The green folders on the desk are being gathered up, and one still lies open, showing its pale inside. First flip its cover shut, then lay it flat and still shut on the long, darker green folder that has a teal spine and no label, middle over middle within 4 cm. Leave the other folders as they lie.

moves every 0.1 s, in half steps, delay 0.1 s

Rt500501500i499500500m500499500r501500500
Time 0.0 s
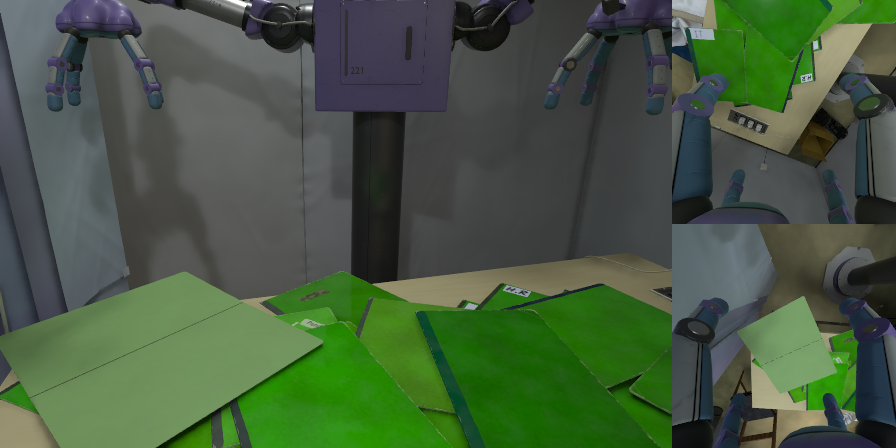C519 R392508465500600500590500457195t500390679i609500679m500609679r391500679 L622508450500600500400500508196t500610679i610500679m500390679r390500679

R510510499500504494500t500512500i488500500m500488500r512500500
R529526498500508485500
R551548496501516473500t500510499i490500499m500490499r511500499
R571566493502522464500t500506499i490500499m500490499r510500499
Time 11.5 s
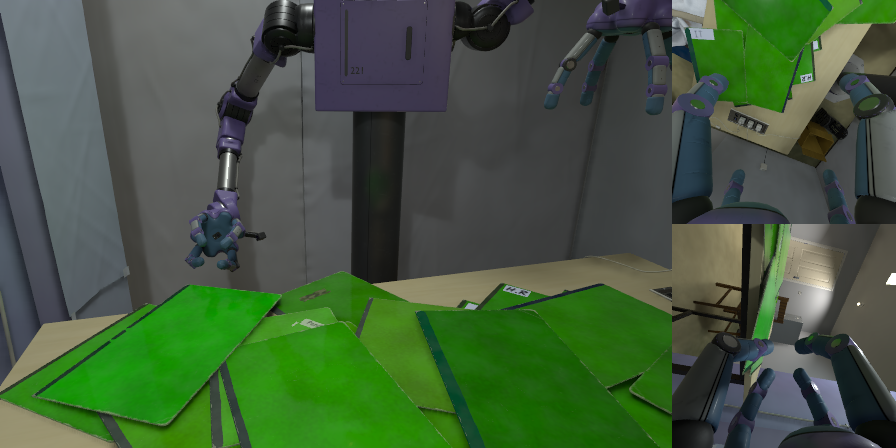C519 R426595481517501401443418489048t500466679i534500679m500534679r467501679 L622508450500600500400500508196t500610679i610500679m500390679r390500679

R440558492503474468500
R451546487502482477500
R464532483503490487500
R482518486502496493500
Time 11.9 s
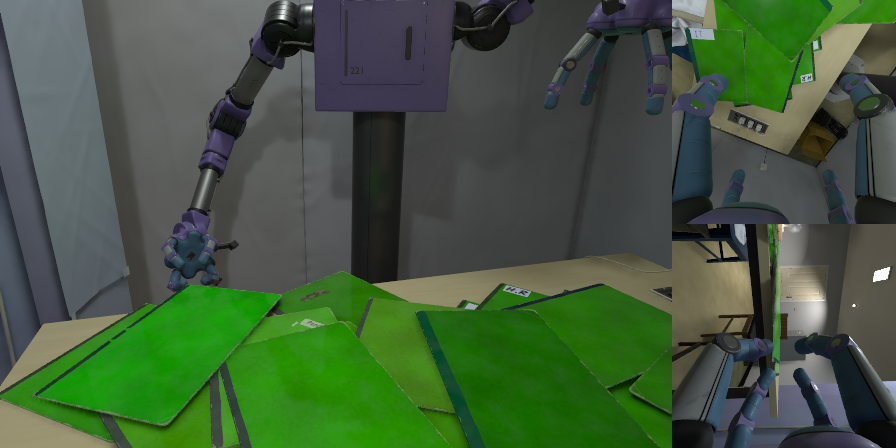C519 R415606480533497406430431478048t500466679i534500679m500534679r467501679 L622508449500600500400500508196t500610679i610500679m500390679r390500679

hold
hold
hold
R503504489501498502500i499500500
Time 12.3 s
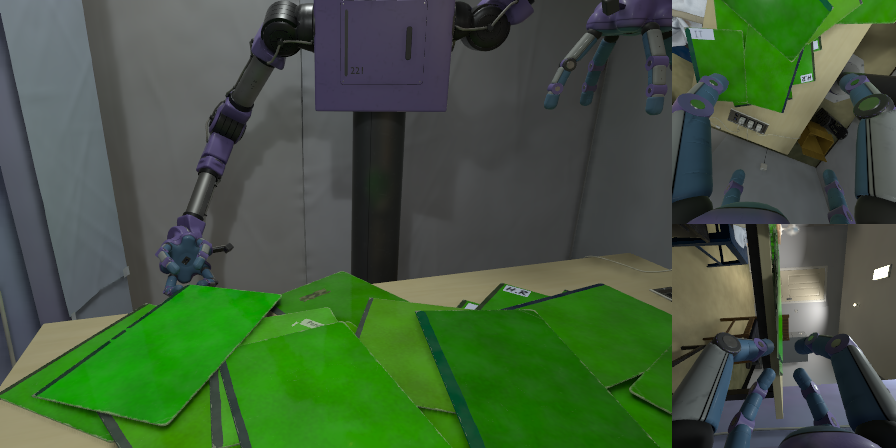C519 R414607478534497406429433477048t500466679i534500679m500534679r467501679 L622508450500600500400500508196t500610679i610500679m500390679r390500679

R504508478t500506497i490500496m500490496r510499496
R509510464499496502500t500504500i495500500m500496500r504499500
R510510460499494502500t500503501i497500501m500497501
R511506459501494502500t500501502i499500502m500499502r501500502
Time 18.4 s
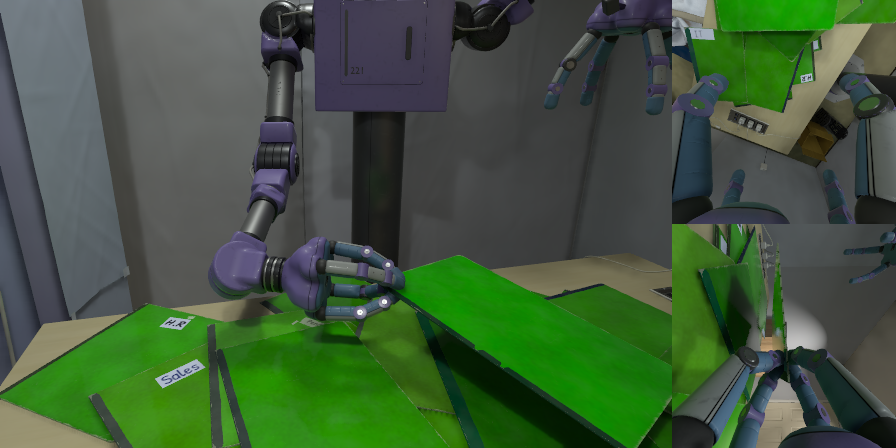C519 R521577408598501481487430430001t500490677i510501678m500511678r490499678 L622508450500600500400500508196t500610679i610500679m500390679r390500679

R504516499499500502500
R506524498501500510500
R506528498503500518500t501521486i466497475m500467475r531501476
R508532498505500524500t500507496i488499493m500488493r511500493
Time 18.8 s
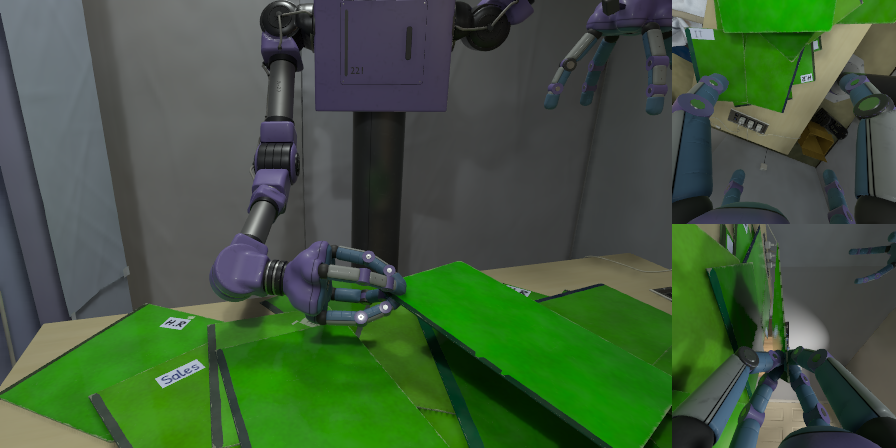C519 R522581407598505481490429430001t500490677i510501678m500511678r490499678 L622508450500600500400500508196t500610679i610500679m500390679r390500679

R508532498505500526500t500499500i501500500m500501500r499500500
R506530498506500529500t500497500i503500500m500503500r497500500
R504528501507500533500t500501499i500500499m500500499r500500499
R504522499506500536500t500500499i501500499m500501499r499500499
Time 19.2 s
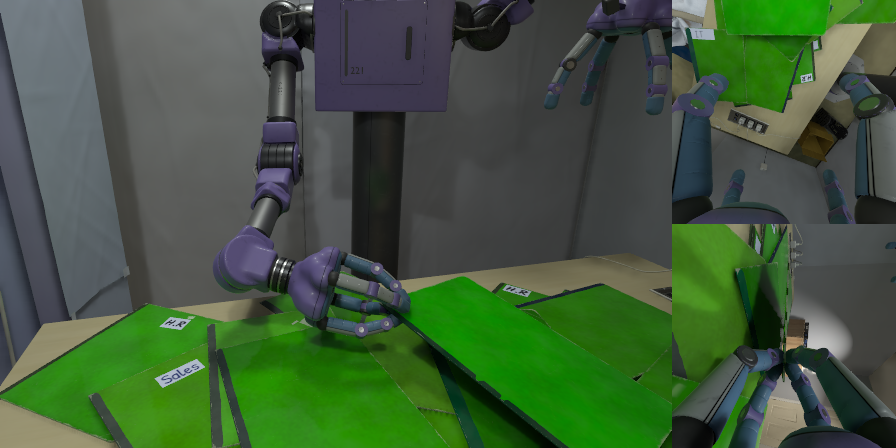C519 R523588407595524482503431427007t500487678i513502679m500514679r487499678 L622508450500600500400500508196t500610679i610500679m500390679r390500679

R504520499505500534500t500495500i507499500m500505500r495501500
R504516499506500529500t500482499i521499499m500517500r480501500
R502512499506500528500t500489500i510498500m500506500r489502500
R501506498504500522500t500486501i514499501m500514501r480502500
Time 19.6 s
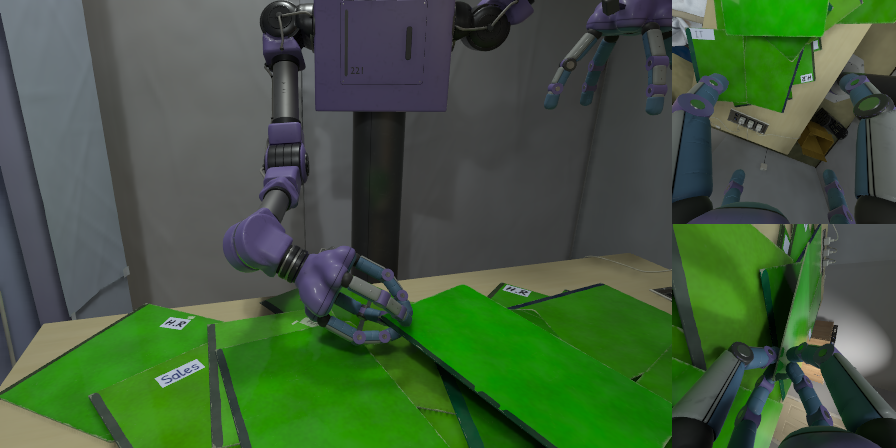C519 R524593407587546483518437425020t500479678i521501678m500520678r480499678 L622508450500600500400500508196t500610679i610500679m500390679r390500679

R502504499502500514500t500486501i513499501m500515501r478501499
R500502500r478501499
R498500501501500502500t500494500i507500500r485501499
Rr493501500
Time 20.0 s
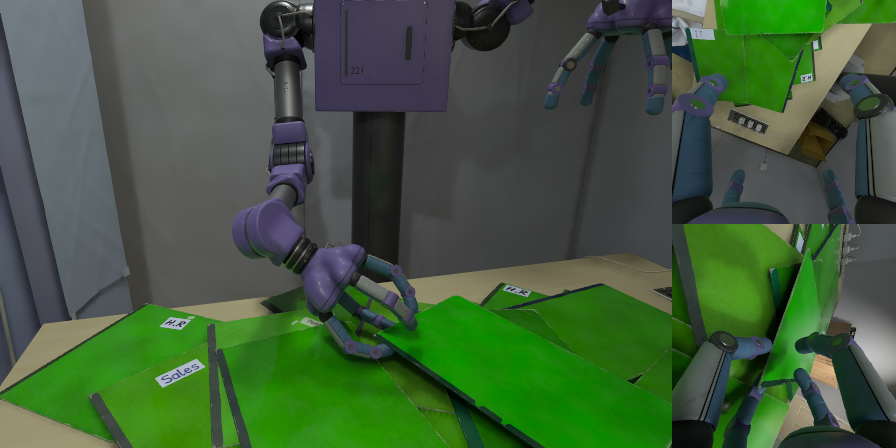C519 R524595407582556484525441423055t500461679i537500679m500536679r454500677 L622508450500600500400500508196t500610679i610500679m500390679r390500679

R500500500t500502500i497500499m500496499r494500500
Rt500510497i485500495m500484494r512500498
Rt500519492i473500488m500472487r528499492
R500498500t500513493i480500490m500480490r525500493
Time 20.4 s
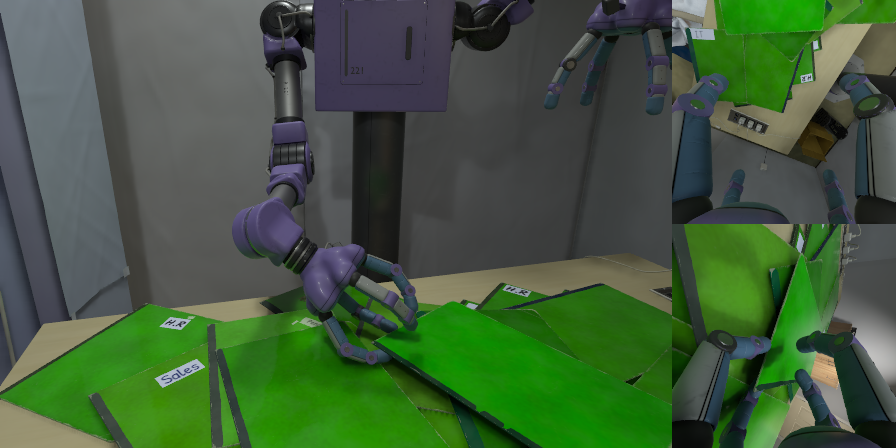C519 R524595407581556484525441423050t500463678i535500677m500533677r448500677 L622508450500600500400500508196t500610679i610500679m500390679r390500679

R498496501501500502500t500497500i502500500m500503500r507500499
R495496504t500479506i527500509m500528509r486500506
R492496502t500476507i532500510m500533510r481500507
R487496504t500484503i523500505r484500505
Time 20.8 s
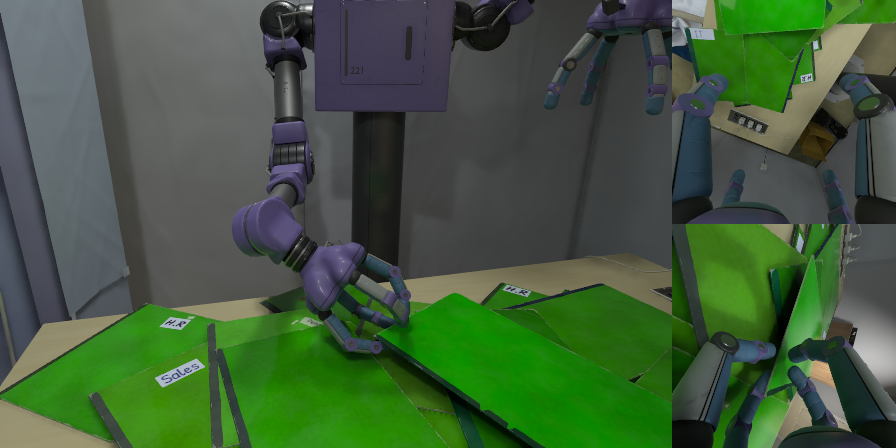C519 R523594407581556484526441423052t500461677i534500676m500533675r460500676 L622508450500600500400500508196t500610679i610500679m500390679r390500679

R482494503t500491501i513500502m500514502r487500503
R478496504t500493500i509500500m500509500r488500501
R474494505502498499500r491501500
R469490507t500495500i506500500m500506500r492501499
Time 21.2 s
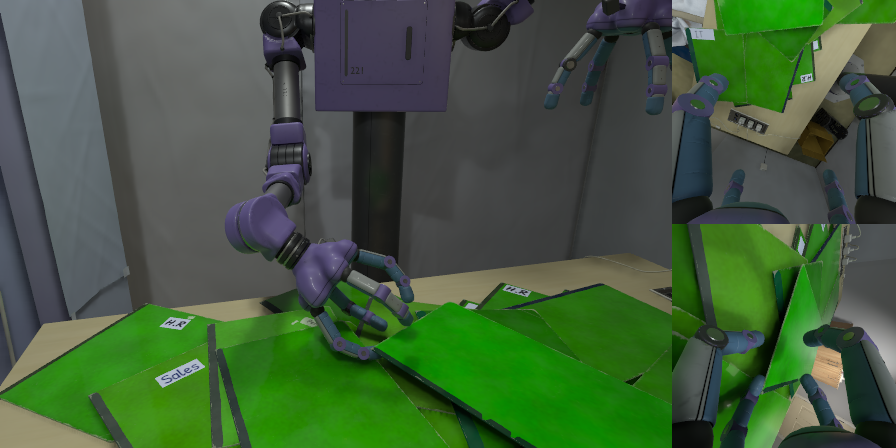C519 R520593408581556484526441423084t500448679i552500679m500552679r443500680 L622508450500600500400500508196t500610679i610500679m500390679r390500679

R462482506500500500500r496501499
R459472509t500495500i505500500m500506500r499500499
R455458510i504500500r502500499
R452444507t500495500i506500500m500506500r500500499
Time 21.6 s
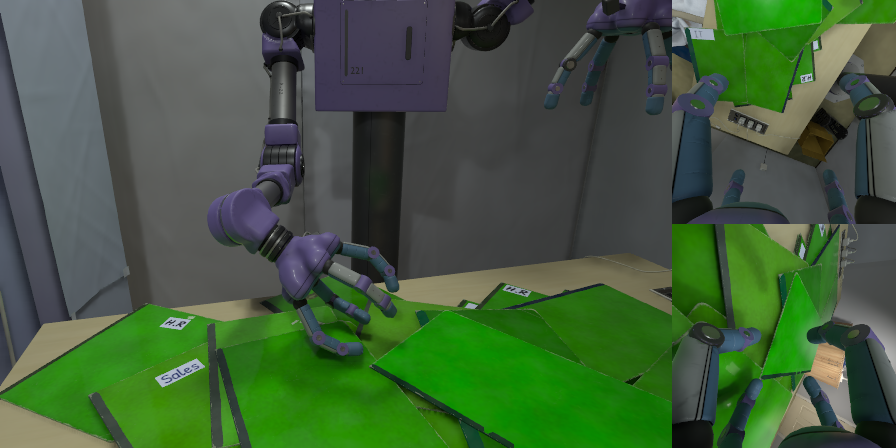C519 R512590410581557484526442423096t500442679i557500679m500558679r437500679 L622508450500600500400500508196t500610679i610500679m500390679r390500679

R450432508r499500500
R451430510t500495500i506500500m500505500r496500500
R455434509i504500500
R462446506t500495500i505500500m500505500r495500500
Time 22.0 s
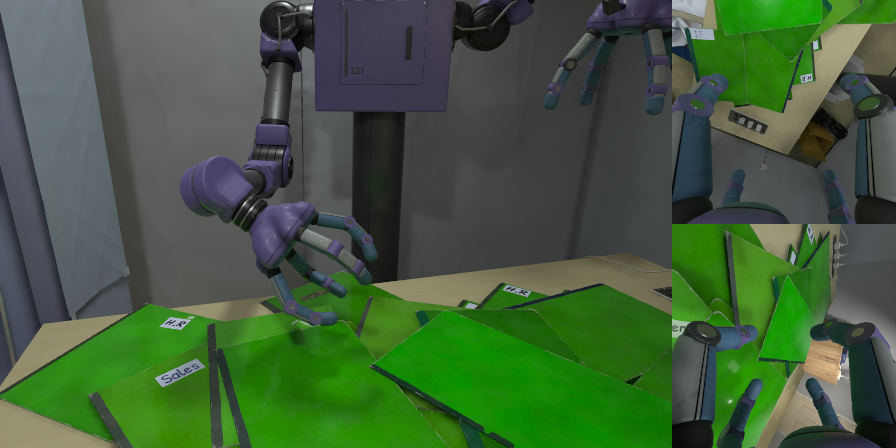C519 R502576411581557484526442423107t500437679i563500679m500563679r436500679 L622508450500600500400500508196t500610679i610500679m500390679r390500679

R472458506t500496500
R485474504
R494488502
Ri501500500
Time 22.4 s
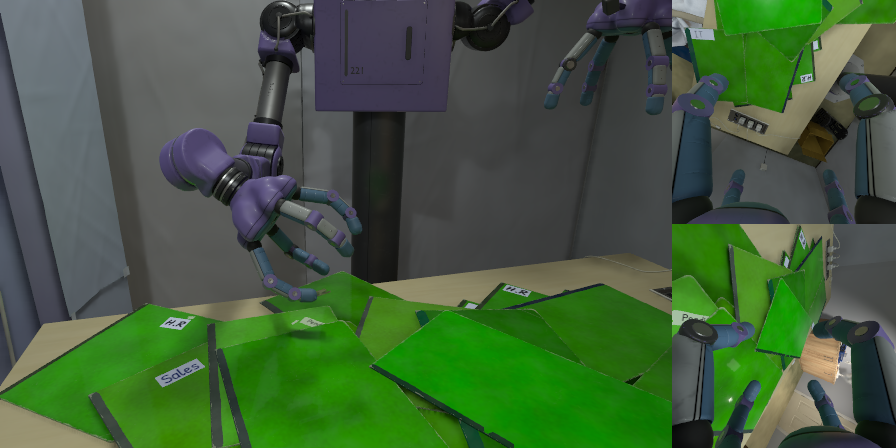C519 R496567413581557484526442423116t500432679i568500679m500568679r432500679 L622508450500600500400500508196t500610679i610500679m500390679r390500679

hold
hold
hold
hold
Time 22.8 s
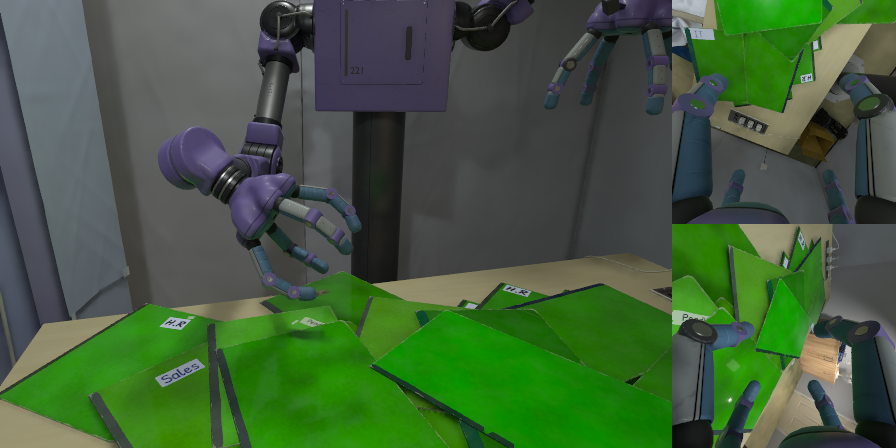C519 R496567413581556485526442423117t500431679i568500679m500568679r432500679 L622508450500600500400500508196t500610679i610500679m500390679r390500679

hold
hold
hold
hold
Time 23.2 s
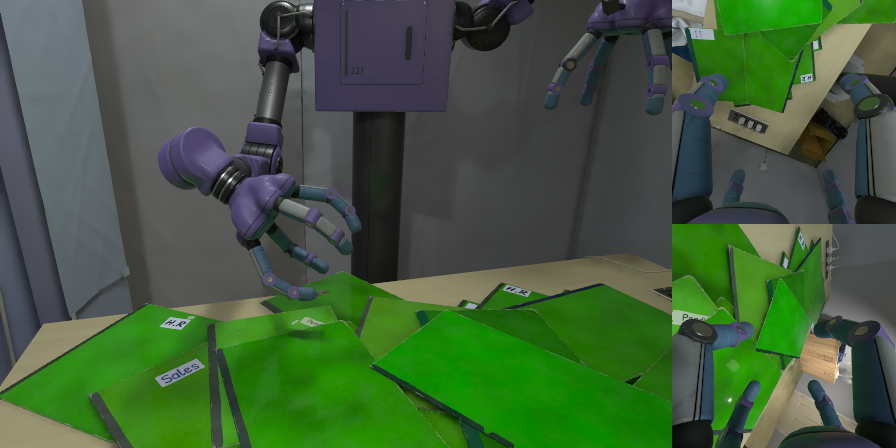C519 R496567413581556485526442423117t500431679i568500679m500568679r432500679 L622508450500600500400500508196t500610679i610500679m500390679r390500679

done
